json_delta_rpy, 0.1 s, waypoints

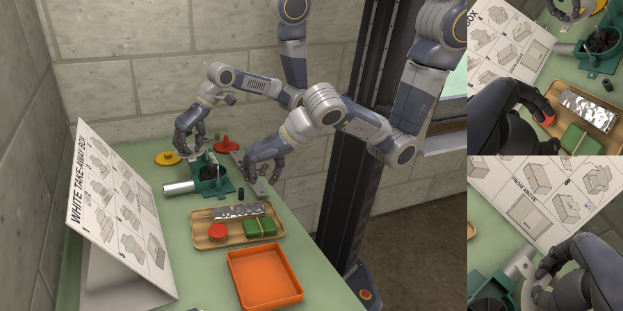R 418 -271 127, 0 0 -100, 98 -18 0, 13, tips 17 33 123, 23 56 123, 5 67 125, -10 42 56, -22 42 51. L 410 12 162, 0 0 -100, -55 84 0, 28, tips 15 -25 124, 24 -68 126, 7 -68 125, -10 -40 66, -22 -40 59. Base. Camera 886 432 601, -58 -64 -51, -74 67 1

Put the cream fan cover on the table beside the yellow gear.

{"right": {"position": {"x": 24.2, "y": -38.1, "z": -29.8}, "rotation": {"roll": -0.2, "pitch": 0.1, "yaw": 0.2}, "grip": 0.00, "thumb": {"thumb_x": -1.3, "thumb_y": 16.8, "thumb_z": -6.0}, "index": {"index_x": -0.4, "index_y": -1.7, "index_z": -0.7}, "middle": {"middle_x": -0.2, "middle_y": -15.0, "middle_z": -6.0}, "ring": {"ring_x": -0.3, "ring_y": 0.1, "ring_z": 0.0}, "little": {"little_x": 0.5, "little_y": 0.0, "little_z": -0.2}}, "left": {"position": {"x": -0.8, "y": 0.3, "z": -0.6}, "rotation": {"roll": 0.0, "pitch": -0.1, "yaw": 0.6}, "thumb": {"thumb_x": -0.8, "thumb_y": -0.3, "thumb_z": 0.0}, "index": {"index_x": 0.0, "index_y": -0.1, "index_z": 0.0}, "middle": {"middle_x": 0.0, "middle_y": -0.1, "middle_z": 0.0}, "ring": {"ring_x": -0.1, "ring_y": 0.0, "ring_z": -0.3}, "little": {"little_x": 0.2, "little_y": 0.0, "little_z": 0.1}}, "base": {"forward": 0.1, "left": -0.3, "turn_left": 0.0}}
